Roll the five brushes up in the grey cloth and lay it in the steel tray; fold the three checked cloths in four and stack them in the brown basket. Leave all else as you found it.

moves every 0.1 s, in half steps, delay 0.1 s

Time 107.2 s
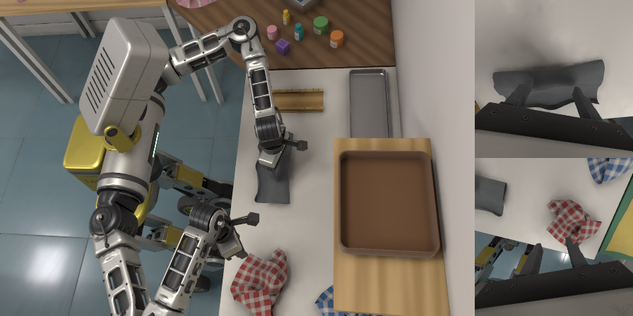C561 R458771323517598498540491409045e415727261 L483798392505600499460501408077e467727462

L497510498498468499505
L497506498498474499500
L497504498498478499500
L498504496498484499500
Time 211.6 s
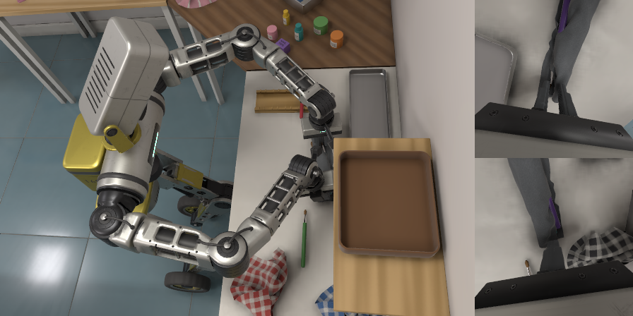C561 R517801367528596502596472500000e458737309 L516799410500600500400500492018e467735462

R500512500e501496503
R499512502e501502503
R499510502
R500510500
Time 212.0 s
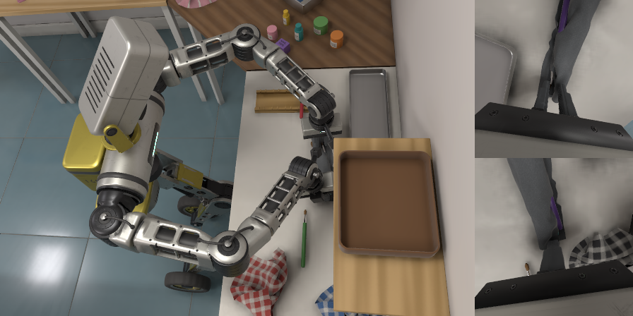C561 R517804367528596502596472500000e458737310 L516800410500600500400500492018e467735462

R500510500
R500512500
R500510500
R498510499
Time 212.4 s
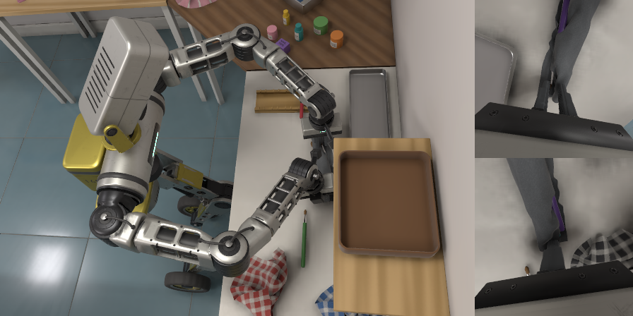C561 R516806367528596502596472500000e458738310 L516799410500600500400500492018e467735462

R498512499
R500510500
R500508500
R500500500
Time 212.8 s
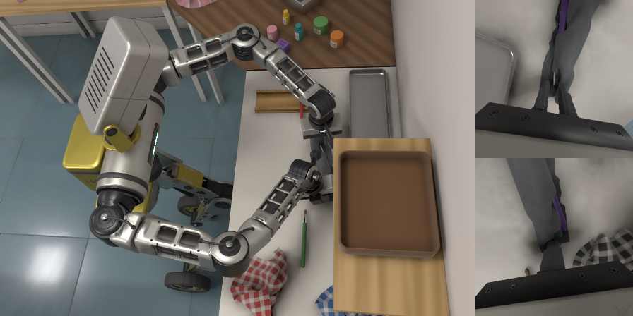C561 R516808367528596502596472500000e458739310 L516799410500600500400500492018e467735462

hold
hold
hold
hold
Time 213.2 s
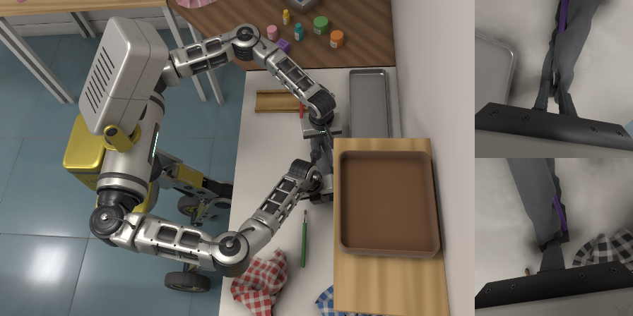C561 R516807367528596502596472500000e458739310 L516799410500600500400500492018e467735462

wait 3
R500502500
hold
hold
R501502498
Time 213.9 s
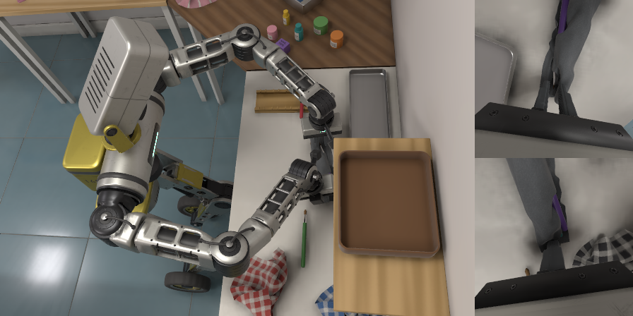C561 R516807367528596502596472500000e458739310 L516799410500600500400500492018e467735462

hold
hold
hold
L501502498
L502504497500498500497
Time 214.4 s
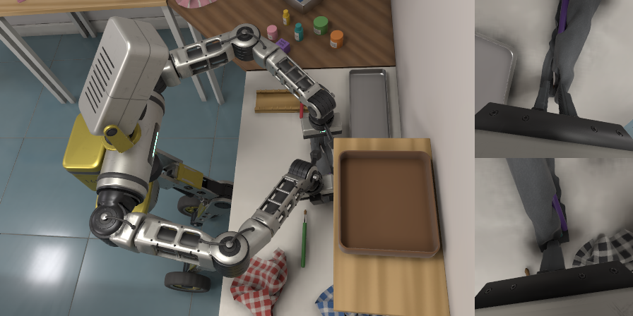C561 R516808367528596502596472500000e458739310 L516799410500600500400500492018e467735462

L503508495500496500500
L506510494500496500500
L507512492500496500500
L505512491500496500500
